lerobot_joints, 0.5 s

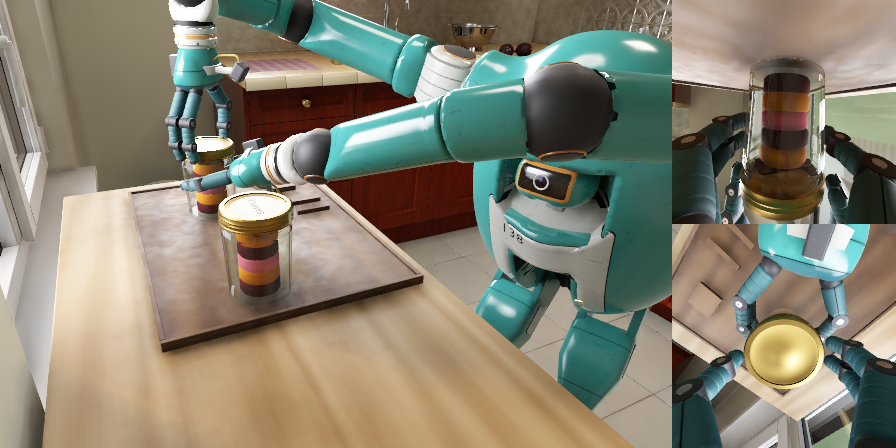R joints 117 102 -74 98 107 -100 -1, 470 -430 130, 0 0 -100, 90 44 0, 89, tips 0 -53 145, 12 53 147, -12 53 146. L joints 133 2 -102 62 -12 -3 36, 469 -426 74, 17 -93 -34, 98 18 0, 75, tips 0 47 145, 12 -45 146, -12 -46 147. Torso joints 370. Base. Camera 857 243 363, -64 -63 -45, -71 71 2
{"right_j1.pos": 117.1, "right_j2.pos": 101.5, "right_j3.pos": -73.6, "right_j4.pos": 97.8, "right_j5.pos": 106.6, "right_j6.pos": -100.5, "right_j7.pos": -0.9, "right_grip.pos": 71, "right_thumb_x.pos": 0.0, "right_thumb_y.pos": -53.4, "right_thumb_z.pos": 145.1, "right_index_x.pos": 11.5, "right_index_y.pos": 53.1, "right_index_z.pos": 146.6, "right_middle_x.pos": -11.5, "right_middle_y.pos": 53.1, "right_middle_z.pos": 146.4, "left_j1.pos": 132.7, "left_j2.pos": 2.0, "left_j3.pos": -101.6, "left_j4.pos": 62.4, "left_j5.pos": -12.1, "left_j6.pos": -2.8, "left_j7.pos": 36.1, "left_grip.pos": 60, "left_thumb_x.pos": 0.0, "left_thumb_y.pos": 47.4, "left_thumb_z.pos": 145.4, "left_index_x.pos": 11.5, "left_index_y.pos": -44.7, "left_index_z.pos": 146.4, "left_middle_x.pos": -11.5, "left_middle_y.pos": -45.6, "left_middle_z.pos": 146.6, "t1.pos": 370.3, "forward.pos": 0.0, "left.pos": 0.0, "turn_left.pos": 0.0}

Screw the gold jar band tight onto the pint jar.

{"right_j1.pos": 115.9, "right_j2.pos": 101.6, "right_j3.pos": -72.4, "right_j4.pos": 98.1, "right_j5.pos": 106.6, "right_j6.pos": -100.4, "right_j7.pos": -16.2, "right_grip.pos": 61, "right_thumb_x.pos": 0.0, "right_thumb_y.pos": -46.1, "right_thumb_z.pos": 145.3, "right_index_x.pos": 11.5, "right_index_y.pos": 44.1, "right_index_z.pos": 146.6, "right_middle_x.pos": -11.5, "right_middle_y.pos": 43.3, "right_middle_z.pos": 146.5, "left_j1.pos": 132.6, "left_j2.pos": 2.0, "left_j3.pos": -101.5, "left_j4.pos": 62.4, "left_j5.pos": -12.1, "left_j6.pos": -2.8, "left_j7.pos": 36.0, "left_grip.pos": 48, "left_thumb_x.pos": 0.0, "left_thumb_y.pos": 18.8, "left_thumb_z.pos": 141.3, "left_index_x.pos": 11.5, "left_index_y.pos": -21.1, "left_index_z.pos": 143.4, "left_middle_x.pos": -11.5, "left_middle_y.pos": -22.7, "left_middle_z.pos": 143.6, "t1.pos": 370.3, "forward.pos": 0.0, "left.pos": 0.1, "turn_left.pos": 0.0}
